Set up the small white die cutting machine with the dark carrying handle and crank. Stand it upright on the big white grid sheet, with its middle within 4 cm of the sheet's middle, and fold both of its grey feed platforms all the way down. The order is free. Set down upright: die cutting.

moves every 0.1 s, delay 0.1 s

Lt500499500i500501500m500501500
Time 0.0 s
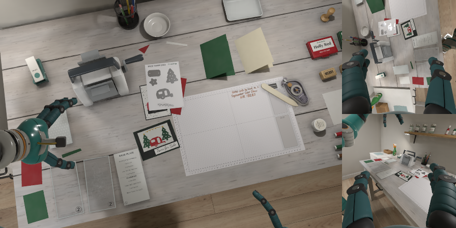C577 R546713225416507555553481583126t500425646i512574647m488574647e589768149 L439675276533590529500531405126t500575645i512426647m488426647e374671226

L500501502500497499500t500491500i500509500m500509500
L501503504499493498500t500488500i500512500m500512500
L502506507498487497500t500489500i500511500m500511500
L503508510497481496500t500491500i500511500m500511500
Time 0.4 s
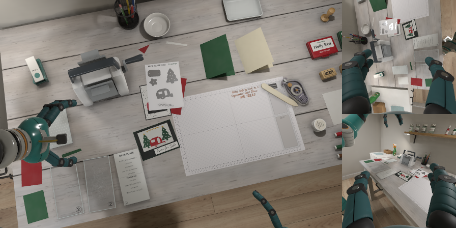C577 R546713225416507555553481583126t500425646i512574647m488574647e589768149 L439676278532590531508530405113t500565646i512436647m488436647e374671226

L502510512497477495500t500493500i500511500m500511500
L502511513497475494500t500494500i500511500m500511500
L502511513497474493500t500494500i500511500m500511500
L503511513498474492500t500494500i500511500m500511500
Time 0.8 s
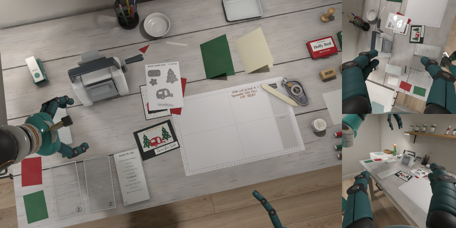C577 R546713225416507554553481583126t500425646i512574647m488574647e589768149 L440680283528589537543523413092t500557646i512448647m488448647e374668223

L502511513498473492500t500493500i500511500m500511500
L502511513498474492500t500492500i500510500m500510500
L501511514498474492500t500491500i500505500m500505500
L501511513498474492500t500491500i500504500m500504500
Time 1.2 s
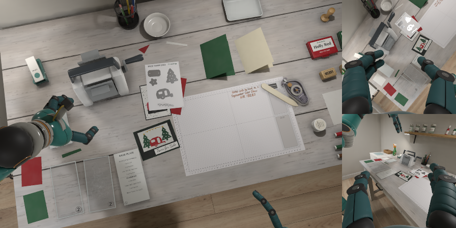C577 R546713225416507554553481583126t500425646i512574647m488574647e589768149 L441685289522587544576513437071t500549646i512460647m488460647e375665221

L501511513499474491500t500491500
L501511513500474491500t500499499i500504499m500504499
L500512513500474491500t500487498i500513498m500513498
L500512513500474490500t500495499i500504499m500504499
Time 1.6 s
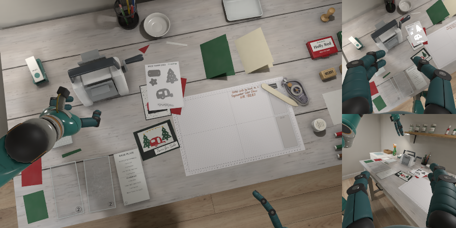C577 R546713225416507555553481583126t500425646i512574647m488574647e589768149 L441690295515586550596500472060t500541646i512464646m488464646e377662221

L500511513500474490500t500498500i500497500m500497500
L500511513500475490500i500493501m500493501e506497506
L500512513501475490500e505498507
L500512513501475489500
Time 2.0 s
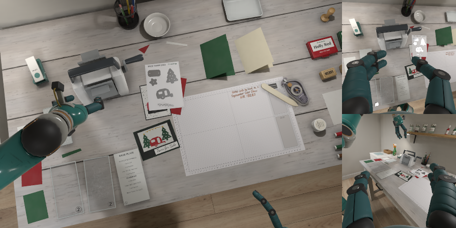C577 R546713225416507555553481583126t500425646i512574647m488574647e589769149 L441695302507584554598485510056t500537645i512464646m488464646e380660223

L499512513502475489500t500501500
L499512513502475489500
L499512513502475489500
L499513514503475489500
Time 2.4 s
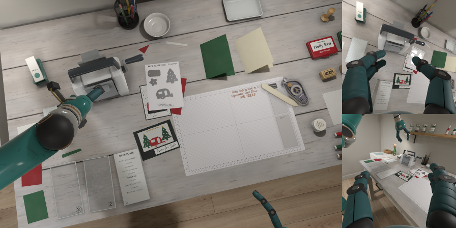C577 R546713225416507555553481583126t500425646i512574647m488574647e589768149 L440700307500582557583469545058t500538645i512463647m488463647e383658226

L499513514504475488500
L498513514504475488500
L498513515504475488500
L499513515505476487500
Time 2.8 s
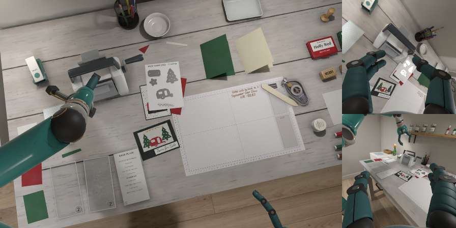C577 R546713225416507555553481583126t500425646i512574647m488574647e589768149 L439706314491580560554453570058t500538645i512463647m488463647e386658231

L499514515506476487500
L498514516506476487500
L498515517506477487500
L499515517507478487500
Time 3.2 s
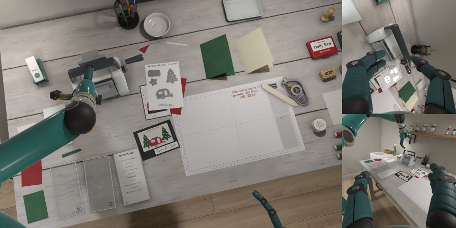C577 R546713225416507555553481583126t500425646i512574647m488574647e589768149 L438712321484577562516440578058t500538645i512463647m488463647e390659237

L499514515506480488500
L500511512505483489500
L500508510505487492500
L500505507503492495500
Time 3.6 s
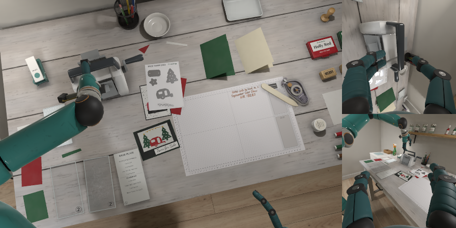C577 R546713225416507555553481583126t500425646i512574647m488574647e589768149 L438718327480575563483433573058t500538645i512463647m488463647e394661242

L500503503
L500501501501499499500
hold
hold
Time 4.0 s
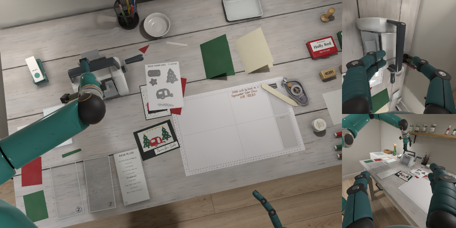C577 R546713225416507555553481583126t500425646i512574647m488574647e589768149 L438719329479574564477432570058t500538645i512463647m488463647e396661243

hold
L498499500
L495498501e493507501
L491497502501499500500e487514502
L487496502e483521503
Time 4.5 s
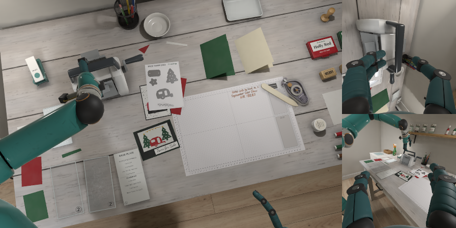C577 R546713225416507554553481583126t500425646i512574647m488574647e589768149 L437718329479573564477432570058t500538645i512463647m488463647e394662243

L486497502501499501500e481529506
L488499503501499501500e483534509
L491501503e486538511
L496502502500499500500e491542514
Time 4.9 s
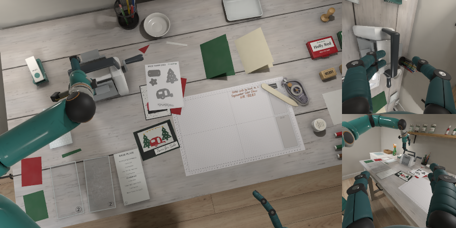C577 R546713225416507554553481583126t500425646i512574647m488574647e589768149 L431717330477573565476431569058t500538645i512463647m488463647e386674245

L502503501e498544517
L506504501e504542518
L512503500500501500500e508538517
L514502499e512531516
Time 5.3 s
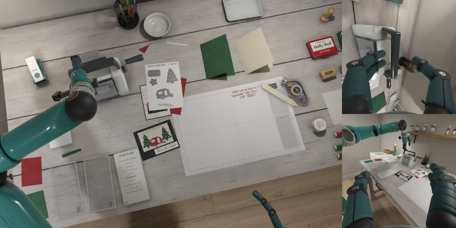C577 R546713225416507555553481583126t500425646i512574647m488574647e589768149 L433719331478573564475432569058t500538645i512463647m488463647e385693252

L514501499499501500500e513525514
L512500499e512518511
L507500500e507510506
L503500500
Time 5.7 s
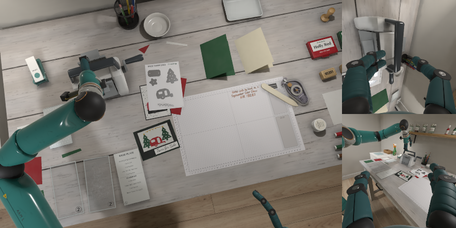C577 R546713226416507554553481583126t500425646i512574647m488574647e589769149 L438719330479574564476433570058t500538645i512463647m488463647e390704258

hold
hold
hold
L498505504t500495500i500505500m500505500
L496511508500501500500
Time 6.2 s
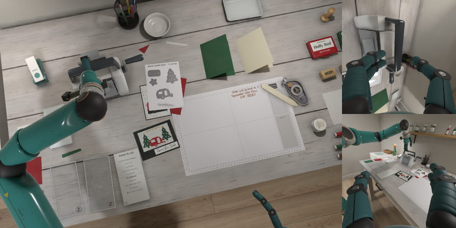C577 R546713225416507555553481583126t500425646i512574647m488574647e589768149 L439719330479574564476432570058t500538645i512463647m488463647e391705259

L495516511t500495500i500505500m500505500
L494518514t500495500i500505500m500505500
L494519515t500495500i500505500m500505500
L495518515t500495500i500505500m500505500
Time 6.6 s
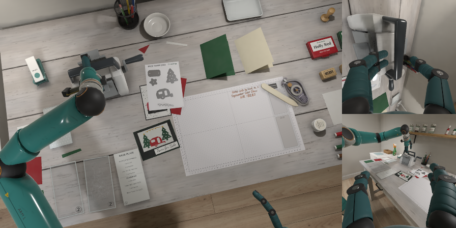C577 R546713225416507555553481583126t500425646i512574647m488574647e589768149 L436726336479574564477433570046t500532645i512469647m488469647e390707258

L497514512t500495500i500505500m500505500
L498509508t500495500i500505500m500505500
L499504503t500495500i500505500m500505500
Lt500495500i500505500m500505500
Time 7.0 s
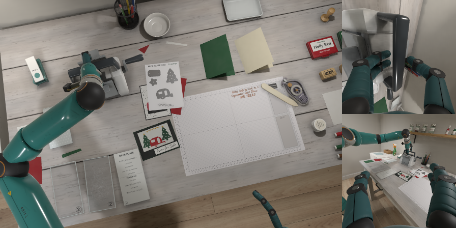C577 R546713225416507555553481583126t500425646i512574647m488574647e589768149 L435732340479574564477433570034t500526645i512475647m488475647e390710259

L500500500t500495500i500505500m500505500
Lt500495500i500505500m500505500
Lt500495500i500505500m500505500
Lt500495500i500505500m500505500
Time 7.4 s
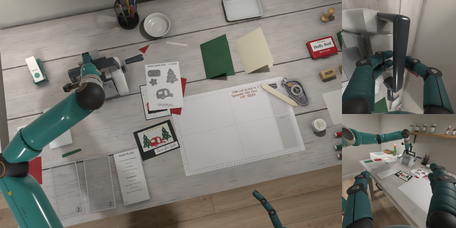C577 R546713225416507555553481583126t500425646i512574647m488574647e589768149 L435732340479574564477433570022t500520645i512481647m488481647e390710259

Lt500495500i500505500m500505500
Lt500495500i500505500m500505500
Lt500501500i500505500m500505500
Li500505500m500505500
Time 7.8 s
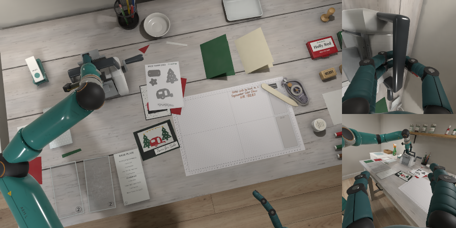C577 R546713225416507555553481583126t500425646i512574647m488574647e589768149 L435732341479574564477432570013t500516646i512486647m488486647e390710259

Li500505500m500505500
Li500505500m500505500
Li500505500m500505500
Lt500499500i500501500m500501500
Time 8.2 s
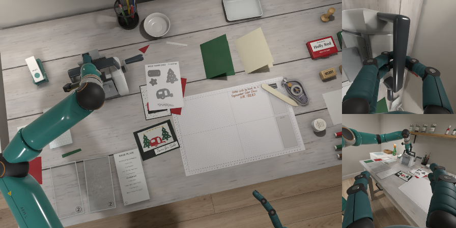C577 R546713225416507555553481583126t500425646i512574647m488574647e589768149 L435732340479574564477433570009t500518646i512492647m488492647e390710259

Lt500489497i500507497m500507497
L500497500t500496500i500503500m500503500
L500493500t500496499i500503499m500503499
L501488499t500486493i500510495m500510495
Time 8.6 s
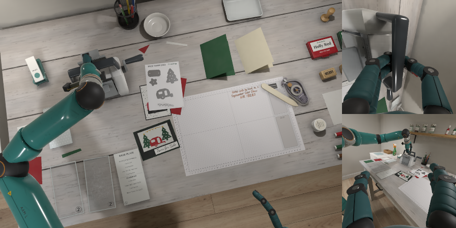C577 R546713226416507554553481583126t500425646i512574647m488574647e589768149 L435731341479574564477433570001t500514645i512496646m488496646e390710259

L500482499t500474484i500519488m500519488
L500474500t500472482i500525485m500524485
L500465499i500524486m500524486
L501463496m500523487
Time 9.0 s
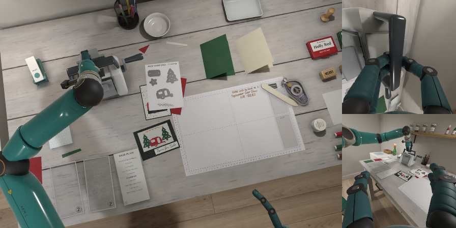C577 R546713226416507554553481583126t500425646i512574647m488574647e589768149 L435725341479574564477433571000t500509643i512497644m488496645e391708260

L501471497i500522488m500522488
L501482497
L501490498
hold
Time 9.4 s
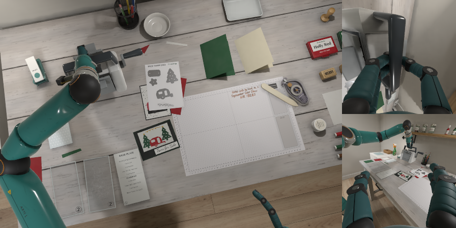C577 R546713226416507554553481583126t500425646i512574647m488574647e589768149 L435717341479574564477433570000t500509642i512497644m488496644e393705261

hold
hold
hold
L500494497
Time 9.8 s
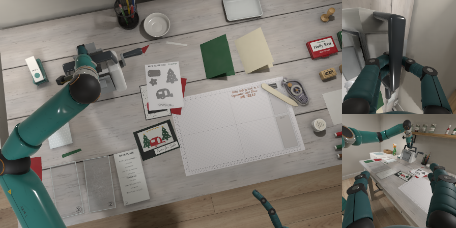C577 R546713226416507554553481583126t500425646i512574647m488574647e589768149 L435717341479574564477432570000t500509642i512497644m488496644e393705261

L500493496
hold
hold
hold
R505499504499501499500t500505500i500495500m500495500 L507495495499503500500
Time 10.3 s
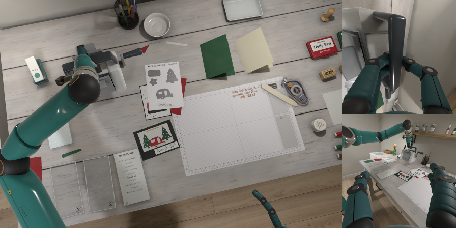C577 R546713226416507554553481583126t500425646i512574647m488574647e589768149 L435717340479574564477432570000t500509642i512497644m488496645e393705261

R510498509499502498500t500512500i500488500m500488500 L515495493499507500500
R513498513499503497500 L522494490500510500500
R515498515498504496500t500510499i500490499m500490499 L526494488500512499500
R517498519497504495500t500507499i500489499m500489499 L532494487499515499500
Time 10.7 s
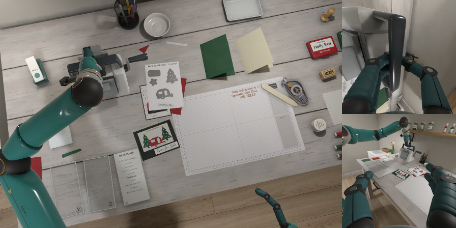C577 R550713230418510557554481582111t500435646i512563647m488563647e591766151 L440717339484574566484432572000t500508642i512497644m488496645e394705261

R519498522497505494500t500506500i500489500m500489500 L536495486499517499500
R521497524496506494500t500506500i500488500m500488500 L540495484499519499500
R521497524496506494500t500506500i500487500m500487500 L542495483499520500500
R521498525496506494500t500507500i500488500m500488500 L542495483500520500500
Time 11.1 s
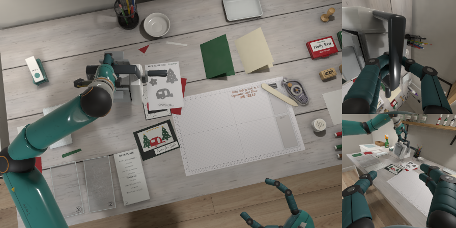C577 R558712240424520561558481579091t500443646i512551647m488551647e597758156 L456717334502574568502432574000t500508642i512497644m488496645e396707263

R520499526495507494500t500508500i500488500m500488500 L542495484500519499500
R520498526495507494500t500509500i500490500m500490500 L542494484499519499500
R520498527496507494500t500509500i500495500m500495500 L542494484499520500500
R520499527495507494500t500509500i500496500m500496500 L542494484499520500500
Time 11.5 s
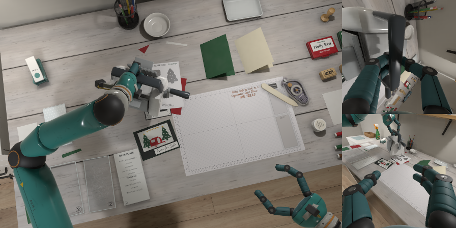C577 R567712252432531566564481575068t500452646i512537647m488537647e601748162 L476717328522574564523432570000t500508642i512497644m488496645e402711266

R519499526495507494500t500509500 L542494485499520499500
R518499527495507494500t500503500i500496500m500496500 L541494485500520499500
R518499527494507494500t500514498i500487498m500487498 L541495485500520500500
R518499527494508494500t500502500i500499500m500499500 L542495484499520500500e528508508
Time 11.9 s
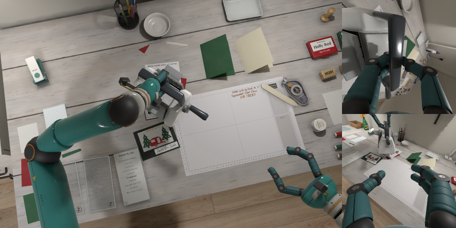C577 R576712265442542570569480570055t500461646i512533647m488533647e603738170 L495717322540574555543432559000t500508642i512497644m488496645e411714270

R518499527495508494500t500514498i500492499m500492499 L542493484499520499500
R518499528495507494500t500498501i500506501m500506501 L542493485500520499500
R518499528494507495500 L541494485500520500500
R517499527494508495500 L541494485500520500500
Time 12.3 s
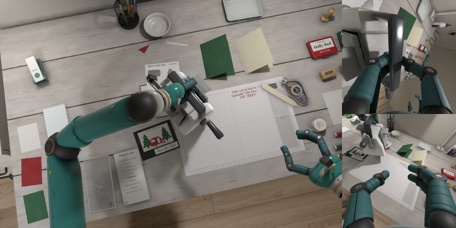C577 R584712278453553571574480564039t500471645i512527646m488527646e602727178 L514717316555574540559432544000t500508642i512497644m488496645e424717273

R517499526494508495500 L542494486500520500500
R515499523495507496500 L542494486500519500500
R513499520496506497500 L542493485500519500500
R511499516496505497500 L541493485500519500500
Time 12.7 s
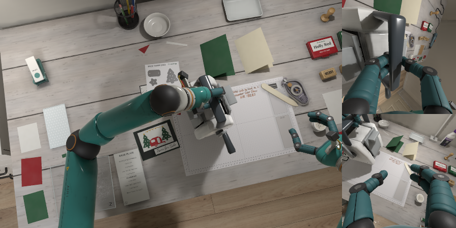C577 R592713290464562570579481558049t500466646i512532647m488532647e597715187 L534717310564574522570432524000t500508642i512497644m488496645e439717275

R509498512497504498500 L540493486500519500500
R507498509498503498500 L537495487500518500500
R505499507498502498500 L533499488500516500500
R502499504 L523506491500511500500
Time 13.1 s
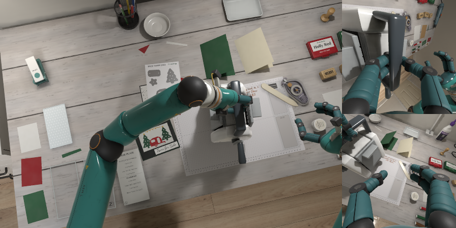C577 R597713296470567568582481554050t500466646i512533647m488533647e593707193 L552718304568574502574432504000t500508642i512497644m488496645e455714274

L514513494501507500500
L505515497
L500512498500501500500
L498507499
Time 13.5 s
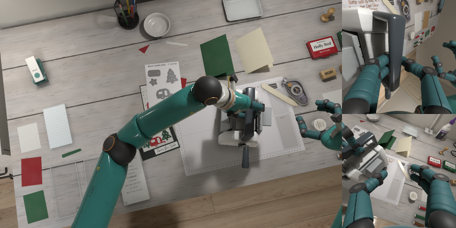C577 R597713298472568568582481553050t500466646i512533647m488533647e591704194 L560725301568573494573432494000t500508642i512497644m488496645e462716272

L498504498
L498502498
L498501499501500502500
hold
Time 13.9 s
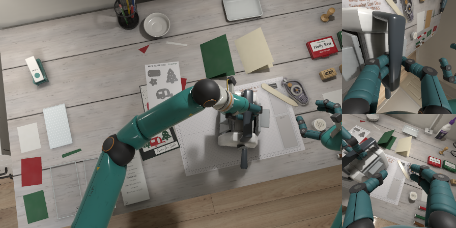C577 R597713298472568568582481553050t500466646i512533647m488533647e591704194 L560730301568573493573432494000t500508642i512497644m488496645e461719272

L498497499
hold
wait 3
R499498498
hold
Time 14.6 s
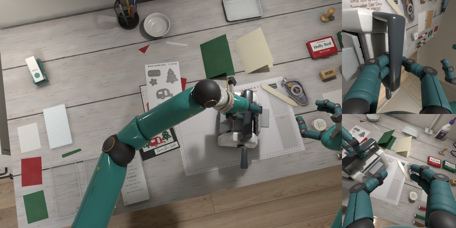C577 R597713298472568568582481553050t500466646i512533647m488533647e591704194 L560730301567574494573432494000t500508642i512497644m488497644e461719272

hold
hold
R499499499 L499502499500500500500t500488494i500511495m500511495
L499503499t500499500i500501500m500501500
Lt500502500i500498500m500498500
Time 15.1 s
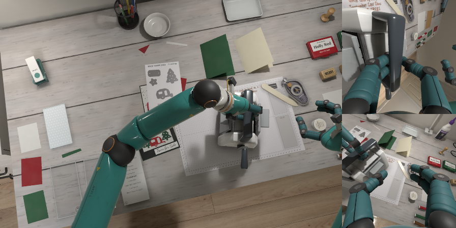C577 R597712297472568568582481553050t500466646i512533647m488533647e591705194 L560731301568573494573432494000t500508642i512497644m488497644e461719272

Lt500502500i500497500m500497500
L497502499t500503500i500497500m500496500
Lt500509501i500487501m500487501
Lt500522502i500478502m500479502
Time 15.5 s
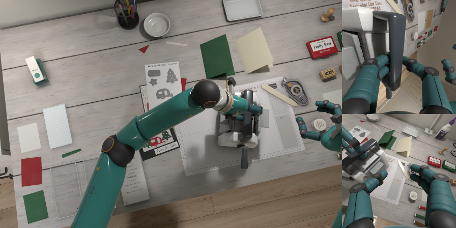C577 R597712297472568568582481553050t500466646i512533647m488533647e591705194 L560731301568573494573432494002t500513643i512494645m488493645e461720272

R499500500 L498501501t500528501i500476501m500476501
R497502501 Lt500517501i500482501
R494505502 L498500500t500504500m500490500
R491507503 L498500500
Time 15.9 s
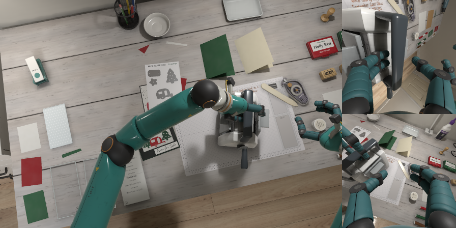C577 R596713297472568568582481553050t500466646i512533647m488533647e591705194 L559731301567574494573432494050t500537645i512470646m488470646e460720272

R491507503 L498498500
R490507503 L493493501t500499501
R489508503 L488486501501500500500e493498502
R488509504 L482482502504502501500
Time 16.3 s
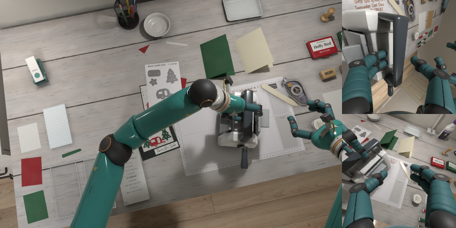C577 R592716299472568568582481553050t500466646i512533647m488533647e591709194 L557729301567574494574433494050t500534645i512468647m488468646e459719272

R489509504500499500500 L479481504508504503500
R489508503 L482486505516508505500
R489508503 L486494504522512507500
R489509503 L488498504525514508500
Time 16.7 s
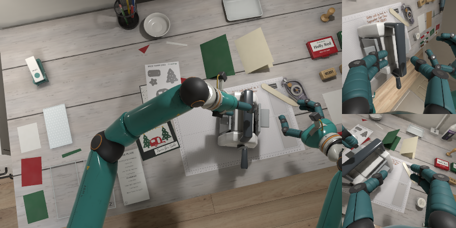C577 R587720300471568568582481554050t500466646i512533647m488533647e590712195 L549722303563578502576440475050t500534646i512468647m488468646e454716274

R488508504 L489500505526513508500
R488508504 L491502505526513508500
R489508503 L492503504526514508500
R489509503 L492505504526513509500
